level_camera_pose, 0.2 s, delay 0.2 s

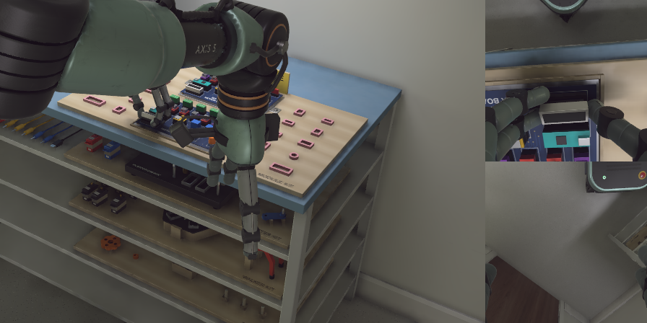R 23 516 667, 0 100 0, -27 0 96, 126, tips 0 -75 146, 12 74 147, -12 74 147. L -164 761 1316, 3 100 -1, -80 3 60, 35, tips 0 26 146, 12 -23 146, -12 -28 147. Base. Camera 1584, 4 55 83, 100 -6 0
R506629417500600500473500596126t500500500i500500500m500500500 L459690579503600499420503560035t500500500i500500500m500500500 B500500500

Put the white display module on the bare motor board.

L459689579503600499420503560022t500499500i500498500m500504499
